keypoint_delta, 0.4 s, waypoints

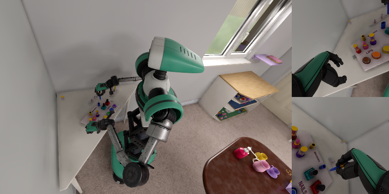R -205 875 811, -8 98 17, -99 -6 -12, 1, tips 15 38 124, 23 53 125, 5 55 125, -10 41 57, -21 40 52. L -166 897 477, 0 100 0, 96 0 -27, 38, tips 15 -21 125, 24 -73 126, 6 -73 126, -10 -40 66, -21 -39 60. Base. Camera 1019, 16 70 70, 97 -23 0

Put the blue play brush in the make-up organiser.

R492515484494501496503501496t502519493i498490496m500490495r500502499l500502498 L500500500504500499496500501t500500500i500500500m500500500r500500500l500500500 B500500500
